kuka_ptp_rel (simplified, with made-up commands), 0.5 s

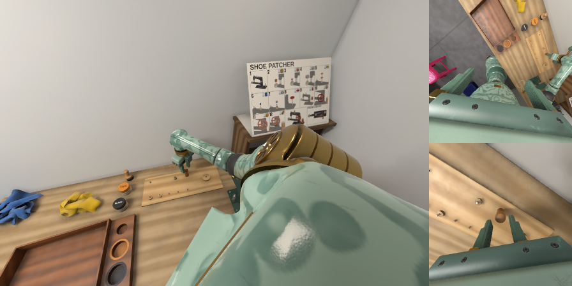R joints 25 31 -9 75 71 -115 39, 462 -413 836, 1 2 -100, -3 -100 -2, 36. L joints 139 12 -100 77 -91 125 -160, 410 38 1367, 0 0 -100, 0 -100 0, 110. Torso joints 407. Base. Head -60 42. Camera 86 -73 1450, 37 -64 -67, -87 -50 0

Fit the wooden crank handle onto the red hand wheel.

R: PTP_REL {A1 0.42, A2 -1.25, A3 -1.51, A4 -5.77, A5 -4.43, A6 7.31, A7 -5.61}
